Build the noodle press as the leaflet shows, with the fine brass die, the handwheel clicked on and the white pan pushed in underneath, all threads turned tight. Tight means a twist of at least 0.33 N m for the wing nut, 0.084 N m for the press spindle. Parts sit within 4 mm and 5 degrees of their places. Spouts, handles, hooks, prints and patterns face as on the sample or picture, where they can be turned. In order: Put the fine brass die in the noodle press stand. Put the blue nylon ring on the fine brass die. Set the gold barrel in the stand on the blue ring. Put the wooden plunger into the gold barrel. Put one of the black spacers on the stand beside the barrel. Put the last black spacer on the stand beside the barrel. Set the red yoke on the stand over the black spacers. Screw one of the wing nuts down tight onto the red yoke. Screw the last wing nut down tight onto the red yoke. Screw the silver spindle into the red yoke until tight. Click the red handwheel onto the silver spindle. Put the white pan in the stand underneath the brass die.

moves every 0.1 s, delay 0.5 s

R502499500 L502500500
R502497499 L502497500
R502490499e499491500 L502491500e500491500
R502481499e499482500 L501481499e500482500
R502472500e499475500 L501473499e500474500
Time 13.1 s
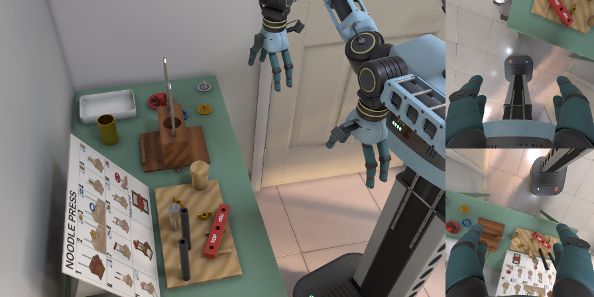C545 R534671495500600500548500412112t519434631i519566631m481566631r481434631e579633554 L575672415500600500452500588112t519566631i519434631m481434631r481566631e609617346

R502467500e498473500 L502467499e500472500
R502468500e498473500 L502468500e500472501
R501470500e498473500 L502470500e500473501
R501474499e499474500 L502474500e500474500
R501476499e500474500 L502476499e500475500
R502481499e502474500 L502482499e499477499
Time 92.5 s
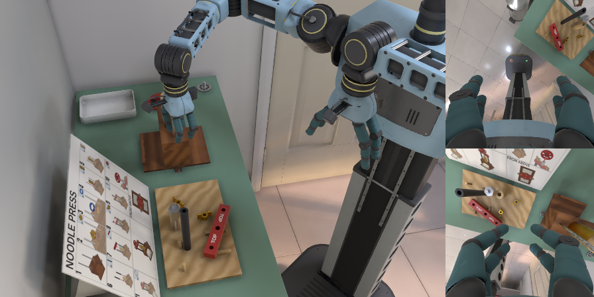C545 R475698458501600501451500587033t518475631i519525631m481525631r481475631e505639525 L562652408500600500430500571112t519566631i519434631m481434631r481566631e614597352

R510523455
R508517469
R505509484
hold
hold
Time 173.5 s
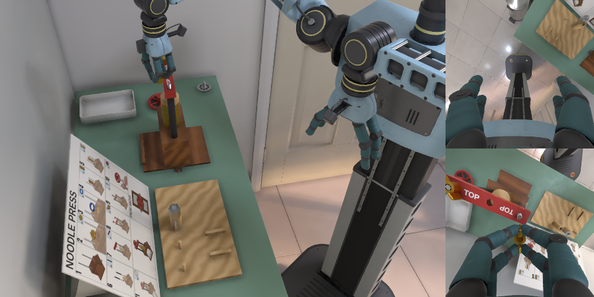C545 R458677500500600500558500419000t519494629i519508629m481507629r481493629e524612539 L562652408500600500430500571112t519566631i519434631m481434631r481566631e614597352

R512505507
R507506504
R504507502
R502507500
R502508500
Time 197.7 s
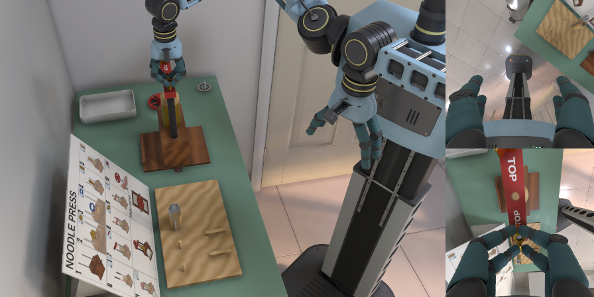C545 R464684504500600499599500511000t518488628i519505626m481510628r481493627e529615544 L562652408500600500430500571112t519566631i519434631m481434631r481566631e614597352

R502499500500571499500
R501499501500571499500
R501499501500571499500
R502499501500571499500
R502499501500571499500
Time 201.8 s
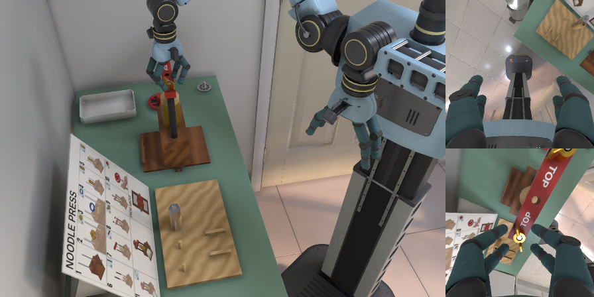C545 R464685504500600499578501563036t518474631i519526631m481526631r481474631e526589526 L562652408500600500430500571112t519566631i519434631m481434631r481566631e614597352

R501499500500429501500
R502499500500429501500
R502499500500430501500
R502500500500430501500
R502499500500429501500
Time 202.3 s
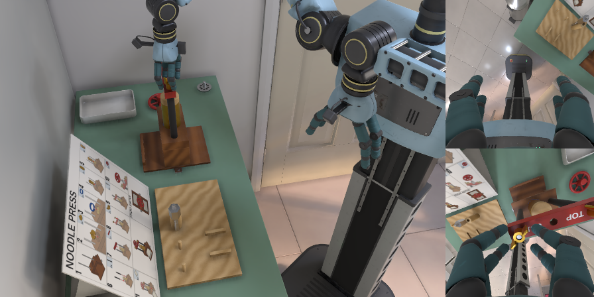C545 R464685504500600499502501600036t518474631i519526631m481526631r481474631e527595532 L562652408500600500430500571112t519566631i519434631m481434631r481566631e614597352

R502499500500429501500
R502499500500429501500
R502499500500429501500e499509504
R501499500500429501500
R501499500501429501500
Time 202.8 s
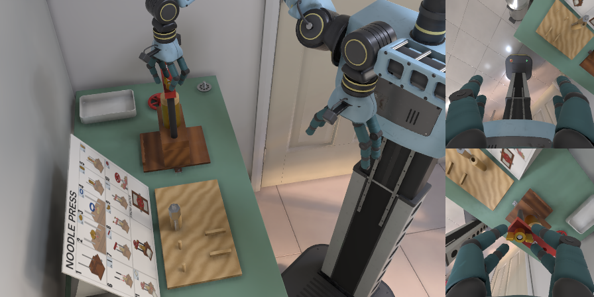C545 R464685504500600499410500544036t518474631i519526631m481526631r481474631e528603538 L562652408500600500430500571112t519566631i519434631m481434631r481566631e614597352

R502499500501430501500
R502499500500430501500
R502499500500430501500
R502499500500429501500
R501499500500429501500
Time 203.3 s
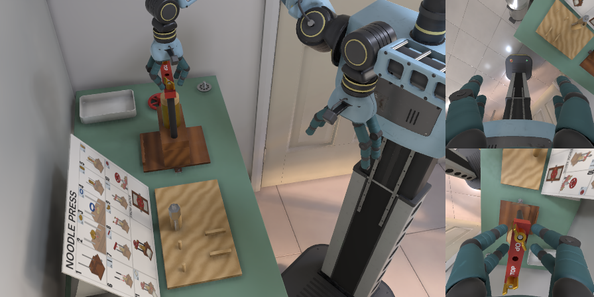C545 R464684504500600499416499445036t518474631i519526631m481526631r481474631e529607540 L562652408500600500430500571112t519566631i519434631m481434631r481566631e614597352

R502500500501429501500
R502500500500429501500
R502499500500429501500
R502499500500429501500
R502499500500429501500
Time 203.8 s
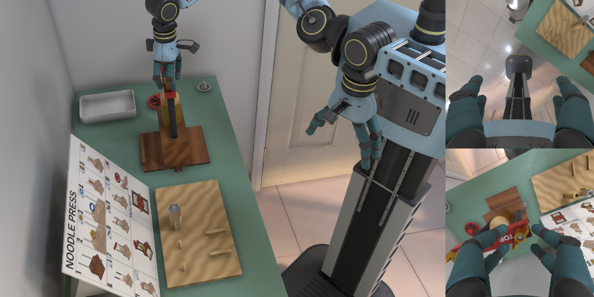C545 R464684504500600499504499400036t518474631i519526631m481526631r481474631e529611542 L562652408500600500430500571112t519566631i519434631m481434631r481566631e614597352

R501499500500430502500
R501499500500433502500
R502499500500452501500
hold
hold
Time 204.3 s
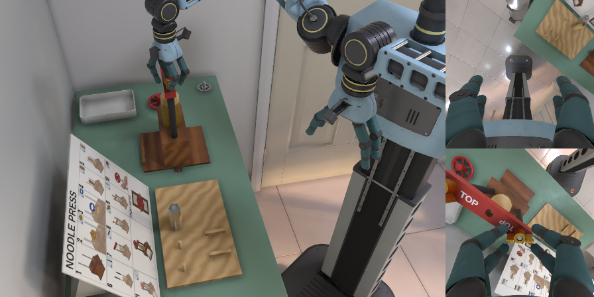C545 R464685504500600498582499443036t518474631i519526631m481526631r481474631e529613543 L562652408500600500430500571112t519566631i519434631m481434631r481566631e614597352

Rt500506500i500495500m500495500r500506500
Rt500504499i500496499m500496500r500505499
Rt500514496i500479493m500479494r500522493
Rt500499500i500496500m500496500r500505500
Rt500498501i500499502m500503501r500502502
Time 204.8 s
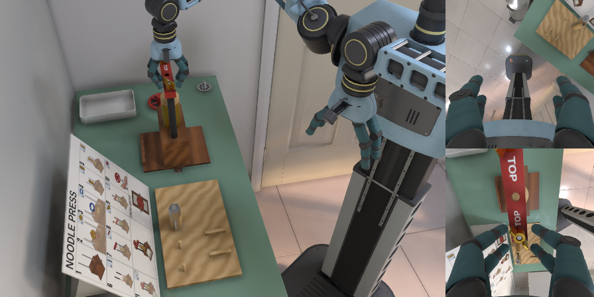C545 R464685504500600498599500513036t518474631i519526631m481526631r481474631e529615544 L562652408500600500430500571112t519566631i519434631m481434631r481566631e614597352

Rt500502500i500501502m500497500r500499501
Rt500517494i500479491m500476490r500521490
Rt500529485i500462475m500459475r500538474
Rt500530483i500462470m500459470r500538470
Rt500519490i500475482m500470479r500528480
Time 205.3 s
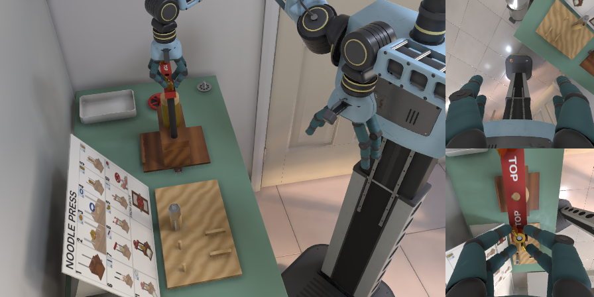C545 R464685504500600498599500513019t518479630i519515629m481518630r481486629e529615544 L562652408500600500430500571112t519566631i519434631m481434631r481566631e614597352

R502498500501503501500i500474481m500469478r500529478
R502498500501522500500t500521488i500472477m500466474r500532474
R502498500500545500500i500471477
R502498500500562499500i500471476r500532473
R502498500500569499500
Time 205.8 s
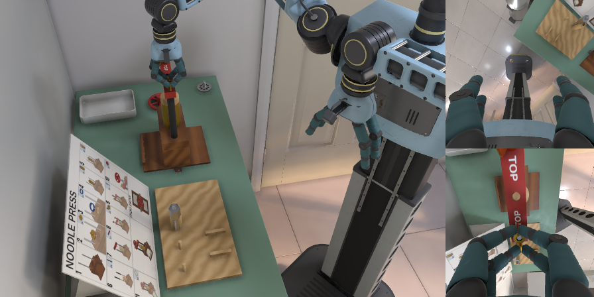C545 R464685504500600498599500513000t518489627i519504626m481509627r481495626e529615544 L562652408500600500430500571112t519566631i519434631m481434631r481566631e614597352

R501498500500570499500
R501498500500571499500
R501498500500571499500
R501498501500571499500
R501498501500571499500
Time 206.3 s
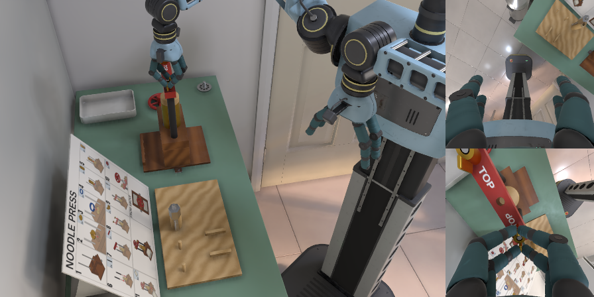C545 R464685504500600499589499454000t518489627i519504626m481509628r481495626e529613543 L562652408500600500430500571112t519566631i519434631m481434631r481566631e614597352

R502498501500571499500
R502498501500571499500i500470475r500532473
R502498501500570499500
R502498501500570499500
R502498501500571499500
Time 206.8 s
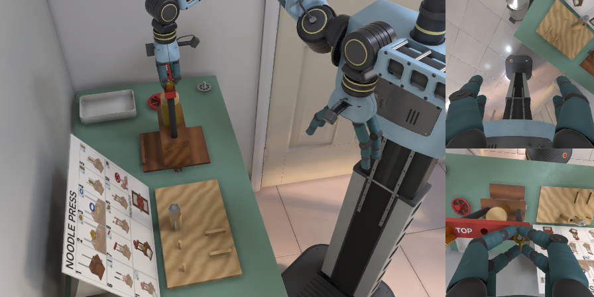C545 R464685504500600499507499400000t518490627i519504626m481509628r481495626e529611542 L562652408500600500430500571112t519566631i519434631m481434631r481566631e614597352

R502498501499571499500
R502498501499571499500
R502498501499571499500e498489493
R502498501499567499500
R503498501499548499500t501520489i500470474r500533472
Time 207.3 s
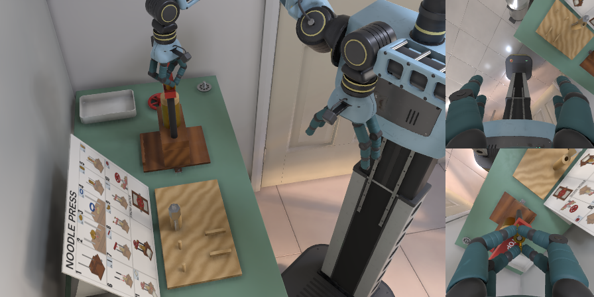C545 R464685504499600499418499442000t518489627i519504626m481509628r481495626e529607540 L562652408500600500430500571112t519566631i519434631m481434631r481566631e614597352

R503498501499526500500
hold
hold
hold
hold
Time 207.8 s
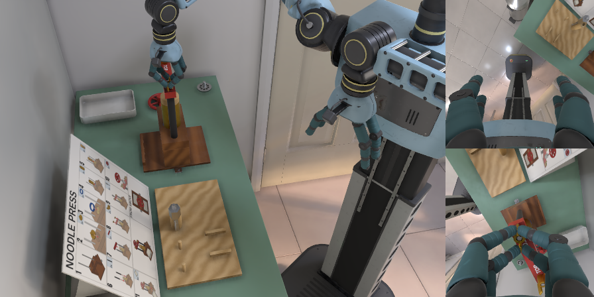C545 R464685504500600499406500535000t518489627i519504626m481509628r481495626e528603538 L562652408500600500430500571112t519566631i519434631m481434631r481566631e614597352

R503498501499522500500
R503498501499546500500
R503498501499564500500
R503498501499570499500
R503498500499571499500e498485488
R503498500499568500500
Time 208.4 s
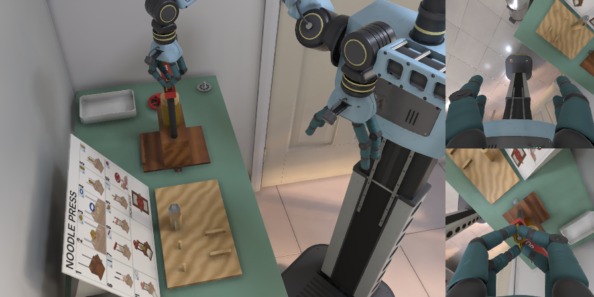C545 R464685504500600499409500542000t519489627i519504626m481509627r481495626e528603538 L562652408500600500430500571112t519566631i519434631m481434631r481566631e614597352

R503498500500549500500
R503498500500527500500
hold
hold
Rt500523488i500473476r500530474
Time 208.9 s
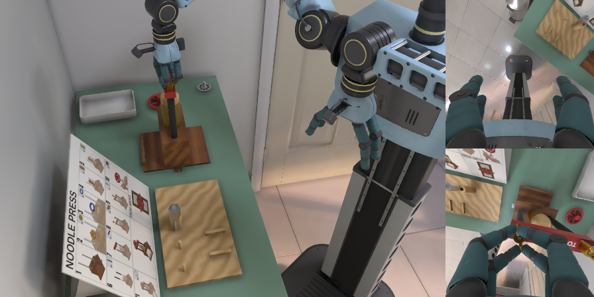C545 R464685504500600499468501595000t519489628i519503625m481510628r481495626e528599535 L562652408500600500430500571112t519566631i519434631m481434631r481566631e614597352

R503498500500502501500
hold
hold
R503498500500495501500t501512494i500485489m500479489r500517488
R503498500500488501500t501500500i500500501m500499500r500501500
R503498500500488501500t500498500i500502500m500502500r500498500
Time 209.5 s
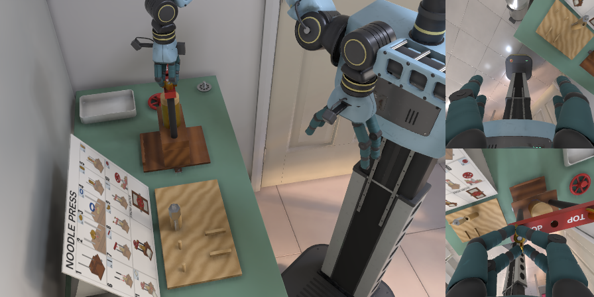C545 R464685504500600499509501600000t518487628i519502625m481512628r481497626e527596532 L562652408500600500430500571112t519566631i519434631m481434631r481566631e614597352

Rt500496501i500503500m500505501r500497500
Rt500490501i500513501m500511501r500487501
Rt500491502i500519503m500511502r500481503
Rt500493502i500518504m500509502
R501499500t500496502i500511503r500490503
Rm500503501
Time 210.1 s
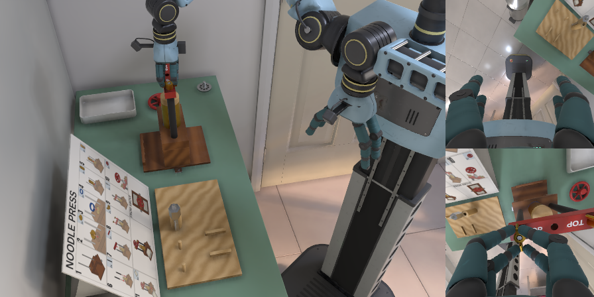C545 R464685504500600499498501600004t518486628i519506627m481513628r481493627e528596533 L562652408500600500430500571112t519566631i519434631m481434631r481566631e614597352

hold
Rt500499500
Rm500501500
hold
Ri500501500
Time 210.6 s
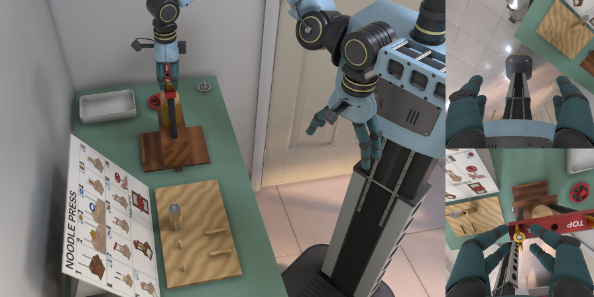C545 R464685504499600499497501600034t518474631i519525631m481525631r481474631e528596533 L562652408500600500430500571112t519566631i519434631m481434631r481566631e614597352

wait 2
R502496500
R502492500500499500500
R502486498500497500500
R502481495500493500500
R502480490500487500500
R501482485500482500500
R501487481499479500500
R502492479499477500500t500501500i500499500m500499500r500502500
R502497478499476500500r500501500
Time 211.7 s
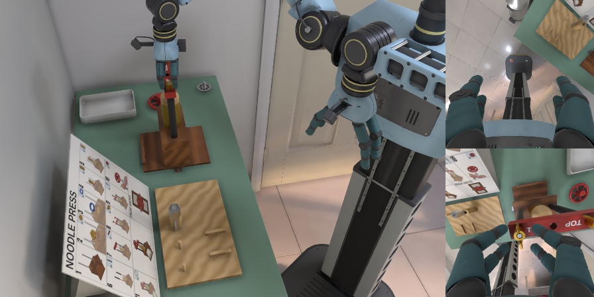C545 R464682504499600499495501600036t518474631i519526631m481526631r481474631e529596533 L562652408500600500430500571112t519566631i519434631m481434631r481566631e614597352

R503501477500476499500
R503505477500476500500r500499500
R504507478500476500500r500499500
R504510478499476500500r500499500
R504511479499476500500r500501500e486511496
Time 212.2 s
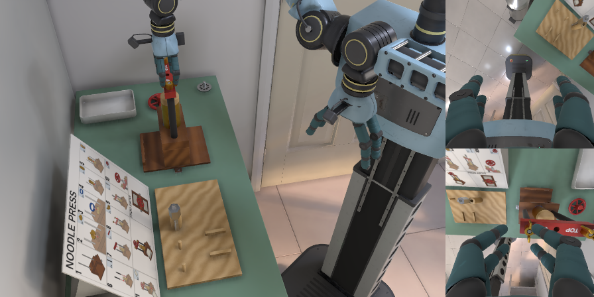C545 R464676498500600498472501596036t518474631i519526631m481526631r481474631e528597534 L562652408500600500430500571112t519566631i519434631m481434631r481566631e614597352

R504512480499476500500
R504512480500476500500t500501500m500499500
R504513480500476500500
R504513481500476500500
R504514481499476500500
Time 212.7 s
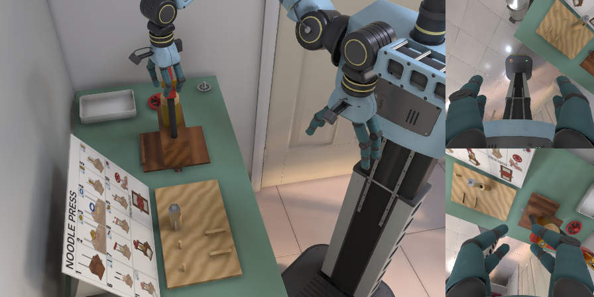C545 R464679487501600499437502578035t518475631i519526631m481526631r481474631e522602533 L562652408500600500430500571112t519566631i519434631m481434631r481566631e614597352

R503514481499476500500t500501500m500499500r500501500
R504514481499476500500i500499500
R504514482500476500500
R504514482500476500500
R504515481500476500500i500499500e487530495
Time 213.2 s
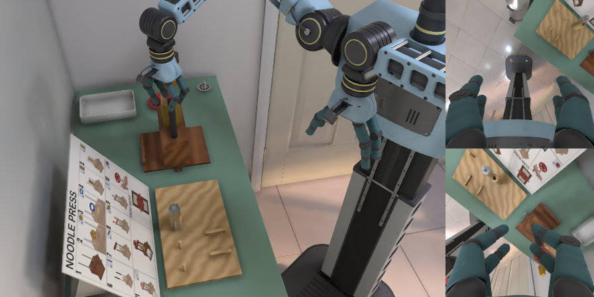C545 R465685479502600499414502551034t518475631i519525631m481525631r481475631e516609531 L562652408500600500430500571112t519566631i519434631m481434631r481566631e614597352

R503515481500477500500e488533495
R503514483499478500500e489522492
R503510489499485500500e492511492
Re496502495
hold
